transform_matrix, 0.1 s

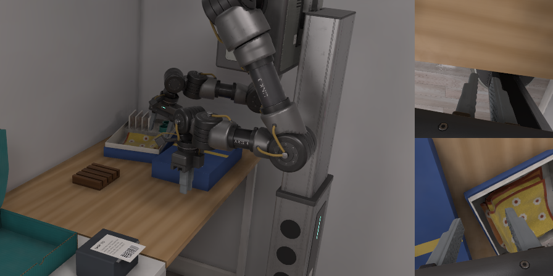R 484 -136 891, 25 0 -97, 96 10 25, 58. L 175 214 892, 0 0 -100, -1 -100 0, 17. Base. Camera -433 1378 1560, 40 -84 -36, -89 -45 7
right matrix: -0.095 0.964 0.248 0.484 0.995 0.098 0.002 -0.136 -0.023 0.247 -0.969 0.891; gripper: 0.058
left matrix: 1.000 -0.009 0.003 0.175 -0.009 -1.000 -0.001 0.214 0.003 0.001 -1.000 0.892; gripper: 0.017
base: 0.000 0.000 0.000

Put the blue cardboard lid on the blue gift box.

right matrix: 0.149 0.957 0.249 0.461 0.988 -0.156 0.009 -0.147 0.047 0.245 -0.968 0.889
left matrix: 1.000 -0.008 0.003 0.176 -0.008 -1.000 -0.001 0.214 0.003 0.001 -1.000 0.892
